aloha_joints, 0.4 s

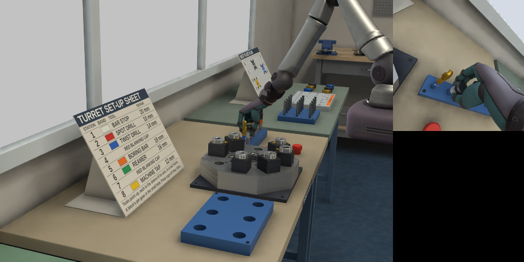R joints 28 47 26 115 30 -19 -48, 541 -22 77, 0 0 -100, 100 0 0, 13, tips 15 32 124, 24 61 125, 6 59 125, -10 40 62, -21 40 56. Torso joints 741. Base. Camera -185 1636 590, 48 -83 -27, -86 -50 2
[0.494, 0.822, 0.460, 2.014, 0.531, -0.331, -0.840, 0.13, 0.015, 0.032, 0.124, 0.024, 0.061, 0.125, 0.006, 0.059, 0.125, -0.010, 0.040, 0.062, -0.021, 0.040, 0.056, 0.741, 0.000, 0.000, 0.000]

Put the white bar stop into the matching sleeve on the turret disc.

[0.398, 0.601, 0.350, 2.039, 0.661, -0.146, -0.864, 0.00, 0.016, 0.046, 0.120, 0.023, 0.054, 0.123, 0.006, 0.051, 0.122, -0.010, 0.041, 0.058, -0.021, 0.040, 0.053, 0.741, 0.000, 0.000, 0.000]
